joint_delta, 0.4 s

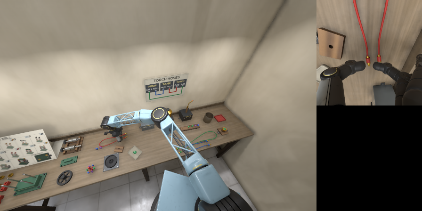R joints -35 93 70 67 -92 79 75, 438 727 853, 16 -11 -98, 86 50 8, 18, tips 0 -22 158, 30 125 157, 0 20 160, -30 125 157. Torso joints 672. Base. Head 15 45. Camera 19 226 1826, 68 19 -71, 27 -96 0

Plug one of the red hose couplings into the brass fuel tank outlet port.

R483529493466490491537501t500500500i500501500m500500500r500500500 T501 B500500500
